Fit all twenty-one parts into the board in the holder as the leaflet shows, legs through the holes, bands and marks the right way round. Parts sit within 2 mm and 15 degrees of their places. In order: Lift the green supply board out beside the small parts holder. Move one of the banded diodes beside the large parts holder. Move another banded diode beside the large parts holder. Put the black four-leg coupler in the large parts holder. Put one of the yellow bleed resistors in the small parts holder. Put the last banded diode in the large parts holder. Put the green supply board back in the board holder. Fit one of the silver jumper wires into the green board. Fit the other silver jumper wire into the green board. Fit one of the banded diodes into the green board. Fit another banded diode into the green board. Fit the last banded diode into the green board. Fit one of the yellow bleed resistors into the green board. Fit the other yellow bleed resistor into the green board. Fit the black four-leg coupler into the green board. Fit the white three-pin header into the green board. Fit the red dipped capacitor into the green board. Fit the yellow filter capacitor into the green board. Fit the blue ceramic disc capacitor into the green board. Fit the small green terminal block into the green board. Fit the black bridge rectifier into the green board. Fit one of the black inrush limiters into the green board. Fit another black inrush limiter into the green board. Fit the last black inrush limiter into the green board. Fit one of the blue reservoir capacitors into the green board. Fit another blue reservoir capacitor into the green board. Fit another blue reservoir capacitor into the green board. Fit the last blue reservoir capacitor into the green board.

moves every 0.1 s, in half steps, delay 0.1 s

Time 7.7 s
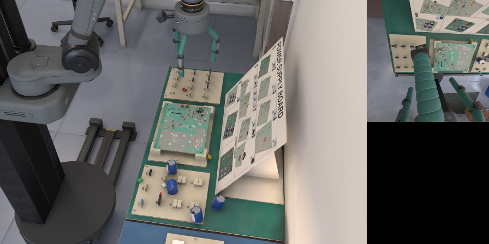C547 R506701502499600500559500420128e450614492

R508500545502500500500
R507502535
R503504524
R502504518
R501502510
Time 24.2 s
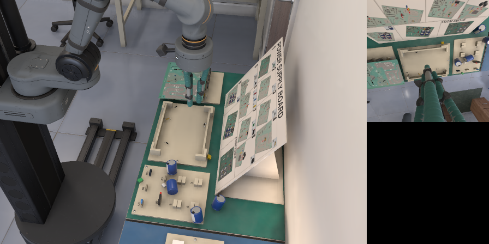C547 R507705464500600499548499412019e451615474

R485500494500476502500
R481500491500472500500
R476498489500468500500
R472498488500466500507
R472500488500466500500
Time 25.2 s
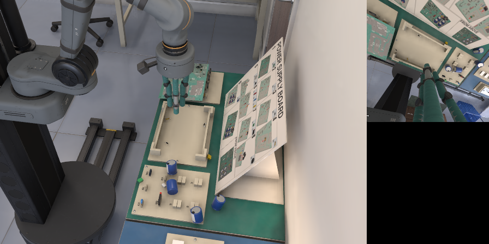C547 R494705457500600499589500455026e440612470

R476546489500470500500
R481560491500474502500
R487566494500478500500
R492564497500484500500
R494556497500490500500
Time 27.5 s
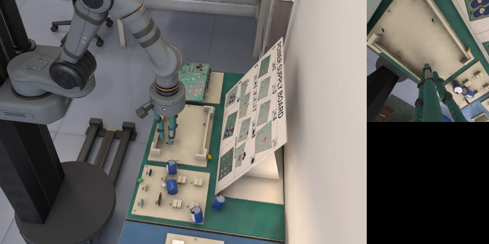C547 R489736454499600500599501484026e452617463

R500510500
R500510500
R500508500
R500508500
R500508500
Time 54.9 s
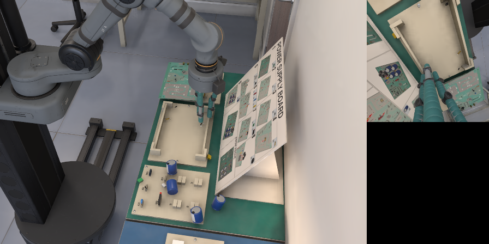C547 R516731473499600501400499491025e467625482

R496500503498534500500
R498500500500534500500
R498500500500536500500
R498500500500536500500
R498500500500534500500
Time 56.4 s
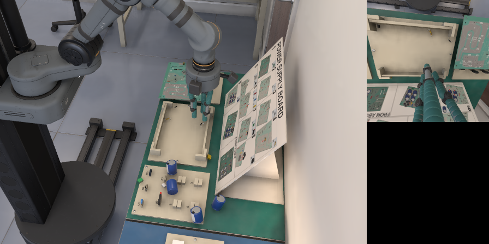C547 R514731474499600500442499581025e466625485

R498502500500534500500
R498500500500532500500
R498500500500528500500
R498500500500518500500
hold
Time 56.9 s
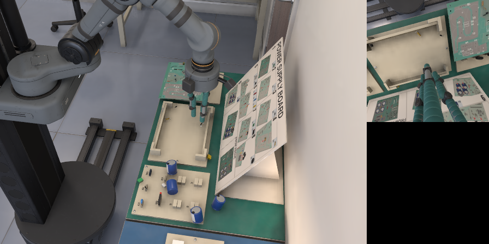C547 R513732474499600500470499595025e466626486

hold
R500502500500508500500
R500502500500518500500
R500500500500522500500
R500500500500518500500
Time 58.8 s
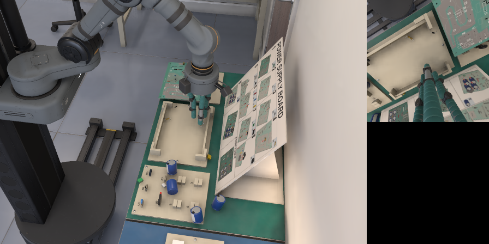C547 R513735474499600501491499600025e467627486

R500510500
R500510500
R500510500
R500510500498500500500
R500510500
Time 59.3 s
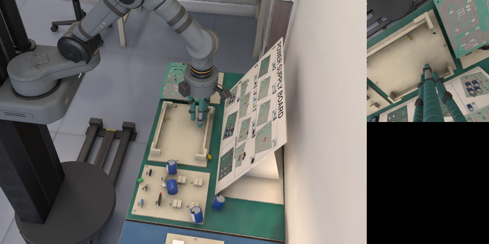C547 R513738474499600501491499600025e468628486

R500510500
R500510500
R500508500
R500506502
R500500500
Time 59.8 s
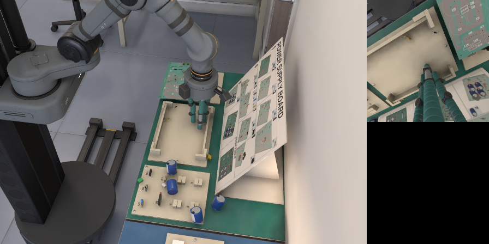C547 R513740474499600500491500600025e469629486

hold
hold
hold
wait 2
R500500502500500500494
hold
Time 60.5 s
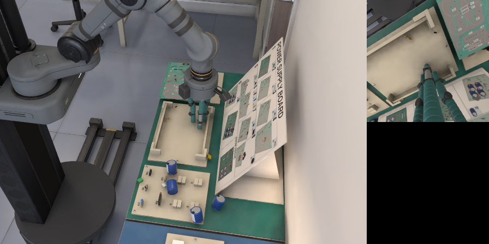C547 R513740474499600500491500600025e469629486

hold
hold
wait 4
R500498498
hold
R500496500
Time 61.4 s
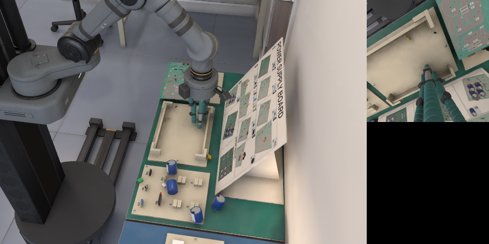C547 R513740474499600500491500600020e469629486

R500494500
R500492500
R500490500
R500484500
R500474500
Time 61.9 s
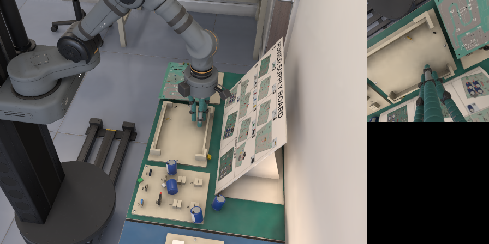C547 R513737474499600500491500600020e468628486

R497460494500496500500
R490452487500488500500
R475458467502480500500
R461472449502472500500
R446486429500468500500
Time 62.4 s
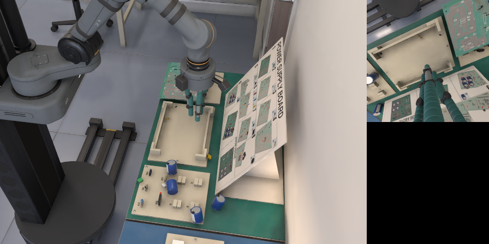C547 R509727469500600500479500598020e462623485

R439496420500466502500
R436502418500466502500
R434502416500468500500
R436502418500468500500
R437500420500468500500
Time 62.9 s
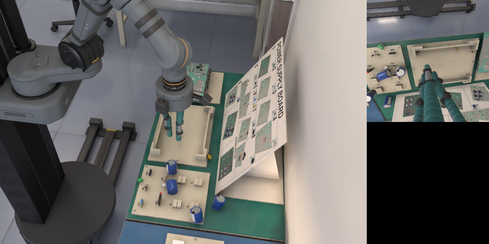C547 R493726446500600501450500587020e453618474

R441502423500468502500
R446502429500470500500
R453506440500474500500
R461510449500476500500
R471522462500478502500
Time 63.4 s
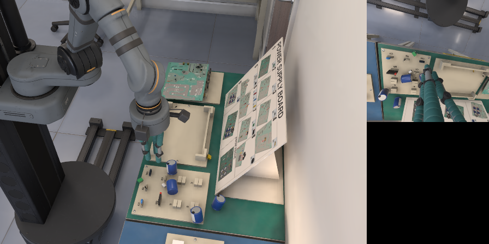C547 R478727427501600502428500569020e446617461

R480532474498484500500
R490534487498488500500
R495532495
R498526498500498500500
R500518500
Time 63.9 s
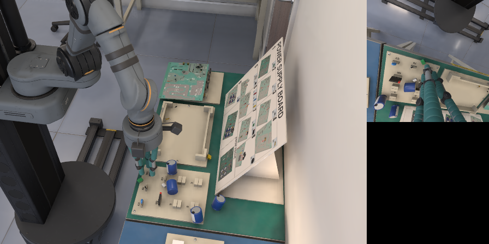C547 R474735422500600502420499560020e447619453

hold
hold
R500500500
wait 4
R498500500498498500500
R496500499496498501500
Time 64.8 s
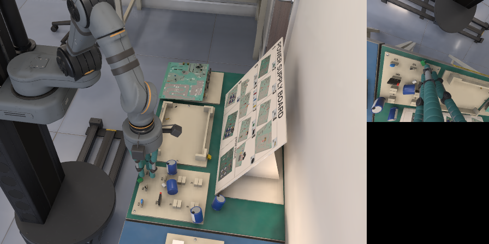C547 R474737422500600502420499560020e448620452

R496498501
R498496500
hold
hold
hold
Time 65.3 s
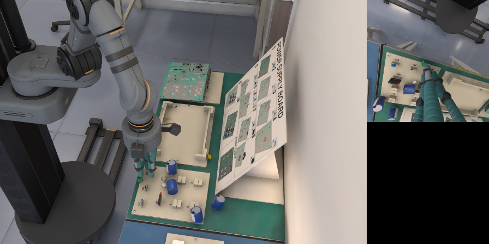C547 R474736421500600500420500559020e447620453

hold
hold
R502502500500500498500
hold
R500502500500500498500
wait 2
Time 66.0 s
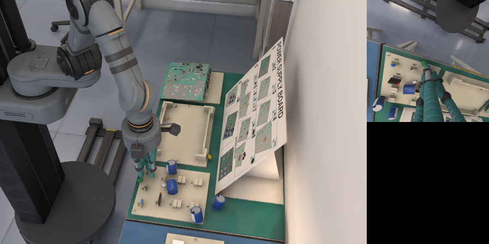C547 R474737421502600500420501559020e447620453

hold
R500500500500500498505
hold
hold
hold
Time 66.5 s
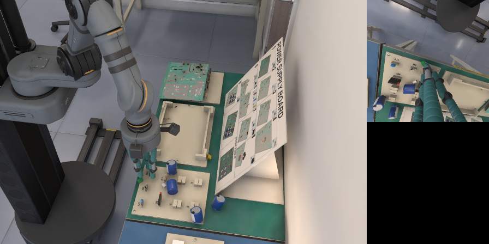C547 R474737421503600500420502559025e447620453

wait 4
R500498500
R500494500
R500492500
R500490500
R500482500
R502474502
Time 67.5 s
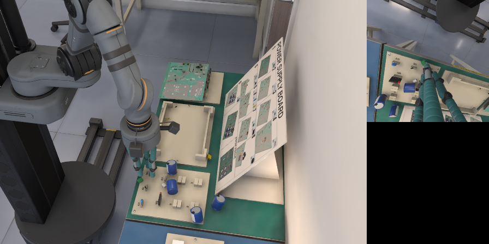C547 R474735421503600500420502559025e446619454

R506462511500498502500
R509458525500496502475
R520470546500494502500
R527484561502492502500
R531494566502490502500
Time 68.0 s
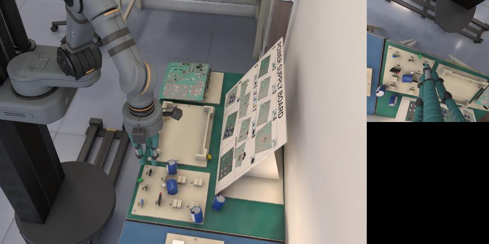C547 R476726427502600499418502557021e443616462

R529498563500492502500
R524500555500492502500
R521502548502492502500
R515504534502494502500
R511508523
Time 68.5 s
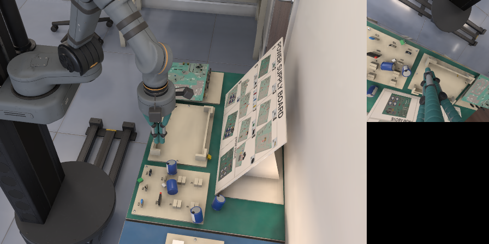C547 R483725443500600500414500550002e446615471

R506512511500498500500
R503512504
R500508500
hold
hold
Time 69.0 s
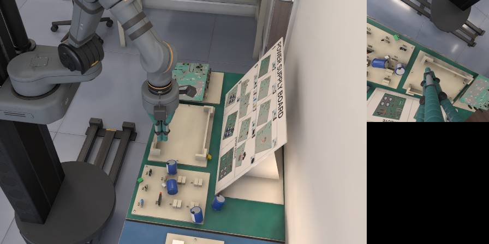C547 R484728447499600500413499549002e448616472

hold
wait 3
R498510500
R496520499
R496524499
R498524500
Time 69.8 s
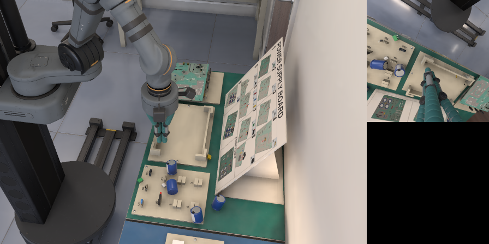C547 R484730446499600500413499549002e449616471

R500524500
R500522498
R498516498
R498514500
R498510498
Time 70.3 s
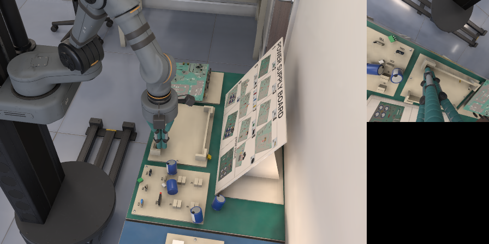C547 R483736446499600501413499549002e452618469

R498506498500498500500
R500504498
hold
R500500500
hold
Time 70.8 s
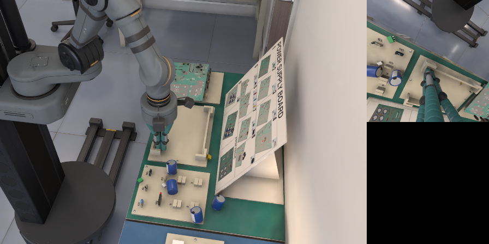C547 R483738446499600500412499548002e453619468

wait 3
R498502500
R498502500500502498500
R498502500
R498502500
R500504500
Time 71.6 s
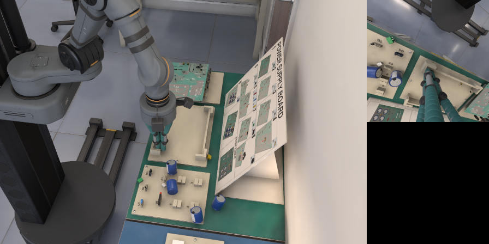C547 R483738446500600500413500549002e452619468

hold
hold
R500502500
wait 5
R502502500
R504502499
R506502499
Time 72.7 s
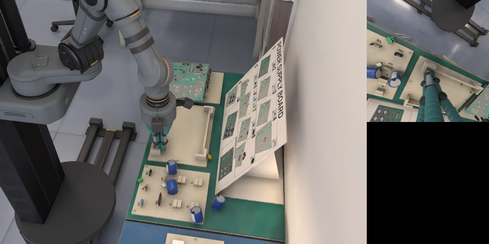C547 R483739446500600500413500549002e452619468

R506502501
R508502501
R510502501
R510502501
R510502501
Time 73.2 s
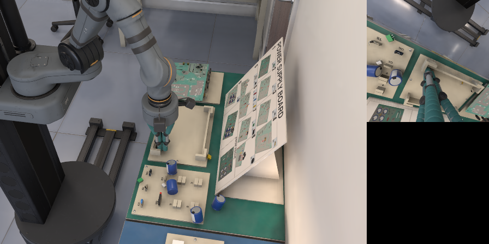C547 R484739446500600500413500549002e453620468

R510502503
R510502503
R510502501
R510502501
R508502501
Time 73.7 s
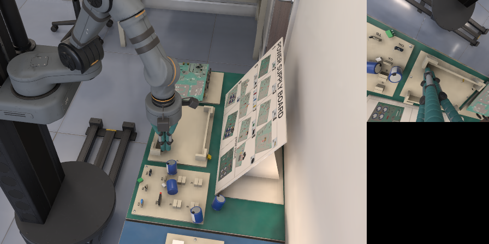C547 R487739446500600500413500549002e455620468

R508502501
R508502501
R508502501
R508502501
hold
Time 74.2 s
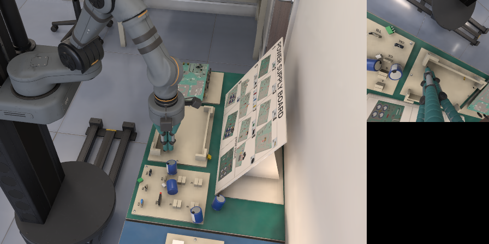C547 R489739446500600500413500549002e456621468

hold
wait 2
R502500502
R502496502
R500492500
R500488500
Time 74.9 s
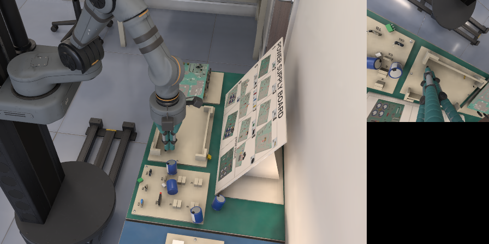C547 R489738447500600500413500549002e456621468

R500484500
R500478500500498500500
R500480500500492500500
R498486498500484500500
R499490496500478500500
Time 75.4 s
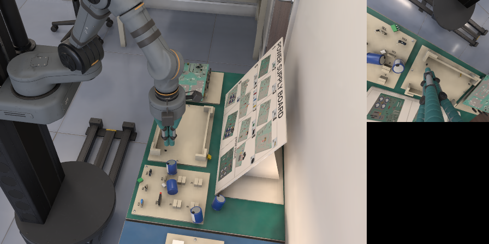C547 R489733447500600500411500545002e453619470

R497492496500474500515
R498494498500470502500
R497496496500468502500
R497496494500466500500
R495498497500466500500
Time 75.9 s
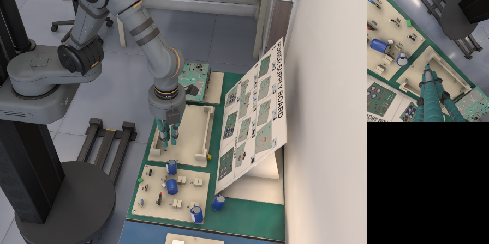C547 R489731446500600500402500519017e452618469

R495500497500466500500
R497500496500468500500
R497500494500468500500
R497500494500466500500
R497500496500466500500
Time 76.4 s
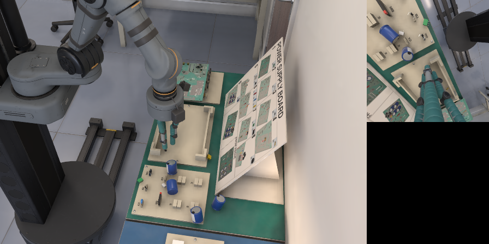C547 R488731444500600500401500486017e451617468

R497502496502468502500
R495504497502470502500
R497504496500474500500
R498504498500476500500
R498506498500478500500
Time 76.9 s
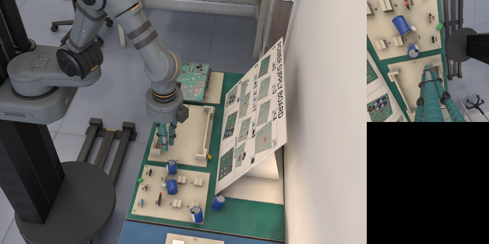C547 R487732443499600501409500458017e451617466

R498508498500482500500
R500508500500484500500
R500514500500490500500
R500520500500496500500
R500520500500498500500
